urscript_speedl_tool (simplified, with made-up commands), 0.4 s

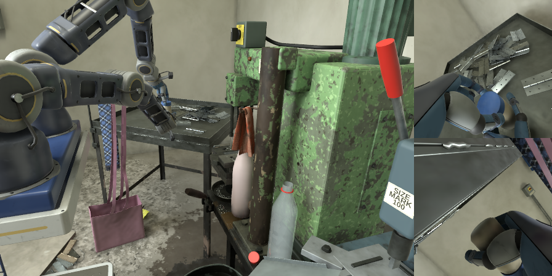R -170 354 1260, 46 4 88, -89 0 46, 20, tips 13 19 105, 18 56 106, 3 47 106, -10 49 102. L -185 295 1235, 20 98 0, -5 1 -100, 24, tips 17 -14 104, 16 -64 105, 5 -38 53, -9 -36 46. Camera 1066, 0 35 94, 100 -1 0

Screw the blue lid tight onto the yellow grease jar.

right: speedl(in_tool([0.000, 0.000, 0.000, 0.00, 0.00, 0.00]), a=5)
right: rq_move(255)
right: set_thumb([0.005, 0.065, -0.022])
right: set_index([-0.002, -0.036, -0.012])
right: set_middle([0.002, -0.013, -0.009])
right: set_ring([0.000, -0.008, -0.004])
left: speedl(in_tool([0.000, 0.000, 0.000, 0.00, 0.00, 0.00]), a=5)
left: rq_move(226)
left: set_thumb([0.000, 0.000, 0.000])
left: set_index([0.000, 0.000, 0.000])
left: set_middle([0.000, 0.000, 0.000])
left: set_ring([0.000, 0.000, 0.000])
